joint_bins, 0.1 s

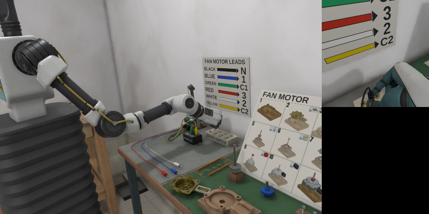R joints 25 21 71 8 -45 68, 631 -420 79, 54 35 -77, 55 -84 0, 1, tips 16 36 125, 16 59 126, 6 45 64, -10 43 56, -22 42 51. Torso joints 430. Base. Camera -238 -1082 480, 62 74 -26, 74 -66 -12

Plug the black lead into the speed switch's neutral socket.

128 128 128 128 128 128 0 128 128 128 128 128 128 128 128 128 128 128 128 128 128 128 128 128 128 128
